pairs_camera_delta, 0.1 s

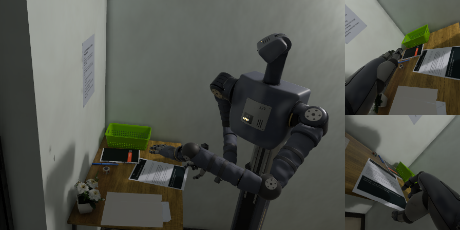R 95 307 1669, -60 54 59, -67 -74 -1, 37, tips 15 11 125, 15 81 125, 6 44 74, -10 40 66, -22 40 59. L -23 223 1387, -25 76 60, 54 62 -57, 30, tips 55 -104 74, 27 -143 97, 5 -153 102, -17 -145 97, -39 -121 88. Camera 1853, 11 -90 -43

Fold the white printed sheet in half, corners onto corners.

R: position x=-1 y=+7 z=+4 rotation rx=+0.6 ry=-1.4 rz=+3.0 grip=-13 thumb thumb_x=+0 thumb_y=+10 thumb_z=+0 index index_x=+0 index_y=-8 index_z=+0 middle middle_x=+0 middle_y=+0 middle_z=+0 ring ring_x=+0 ring_y=+0 ring_z=+1 little little_x=+0 little_y=+0 little_z=+0 | L: position x=+0 y=+0 z=+0 grip=+1 thumb thumb_x=+0 thumb_y=+0 thumb_z=+0 index index_x=+0 index_y=+0 index_z=+0 middle middle_x=+0 middle_y=+0 middle_z=+0 ring ring_x=+0 ring_y=+0 ring_z=+0 little little_x=+0 little_y=-2 little_z=-3
